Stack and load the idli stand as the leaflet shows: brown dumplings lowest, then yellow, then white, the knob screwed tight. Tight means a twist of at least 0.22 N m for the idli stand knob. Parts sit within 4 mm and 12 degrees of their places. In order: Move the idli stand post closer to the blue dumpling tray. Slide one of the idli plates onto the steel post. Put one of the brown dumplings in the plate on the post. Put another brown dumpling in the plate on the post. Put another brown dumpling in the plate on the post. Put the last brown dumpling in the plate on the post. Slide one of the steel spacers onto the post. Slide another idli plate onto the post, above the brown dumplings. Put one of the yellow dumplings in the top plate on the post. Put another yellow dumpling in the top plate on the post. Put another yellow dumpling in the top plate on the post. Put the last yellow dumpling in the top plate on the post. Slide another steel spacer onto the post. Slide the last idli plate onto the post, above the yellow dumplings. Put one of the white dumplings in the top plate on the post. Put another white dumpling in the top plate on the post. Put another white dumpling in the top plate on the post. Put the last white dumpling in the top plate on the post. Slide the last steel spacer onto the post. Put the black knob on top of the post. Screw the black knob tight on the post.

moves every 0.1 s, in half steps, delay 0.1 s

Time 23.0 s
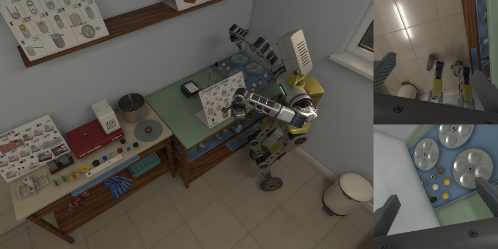C548 R595738675531574559536549420110e612690579 L566746468500600500486500599110e631704440

R435464565548448466500e480520495
R411472549543442466500e479522497
R392488531534436466500e479522497
R380508512526432466500e480522495
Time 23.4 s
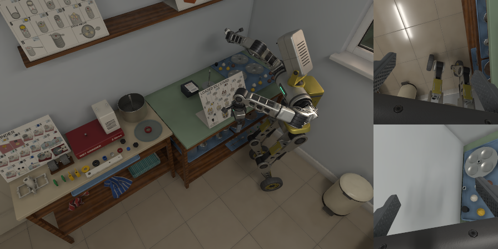C548 R582731690517541589572557460110e608694579 L566746468500600500486500599110e631704440

R375532491517428464500e480524495
R379556472507428463500e480524495
R388574456499432463500e481522496
R404590442491436462500e484522496
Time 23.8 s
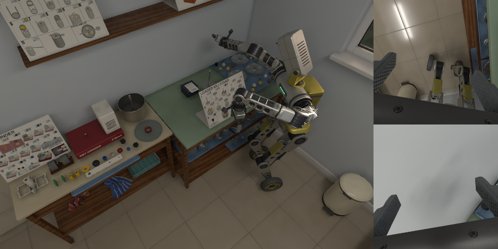C548 R556737689478530593592537510110e603699578 L566746468500600500486500599110e631704440

R425602434484440461500e484522496
R446606429481446461500e486520498
R467602429480454463500e489518498
R485596431479462464500e490516499
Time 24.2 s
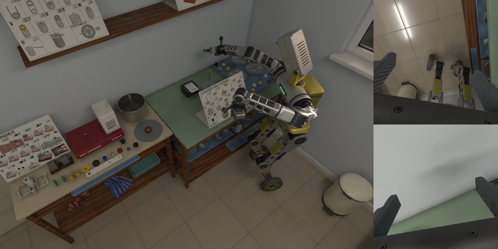C548 R540758675452548573586514548110e600703578 L566746468500600500486500599110e631704440

R498586441480470468500e492512500
R506572449482476472500e493510502
R511556459485480478500
R510540468488486483500
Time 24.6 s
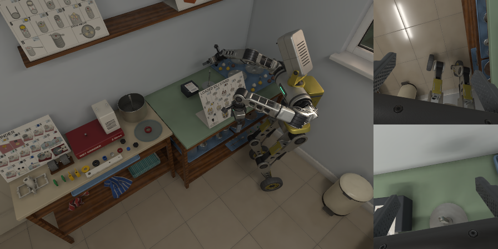C548 R538776662451569553574502567110e598706577 L566746468500600500486500599110e631704440

R506526481493492490500
R504512493497498494500
hold
hold
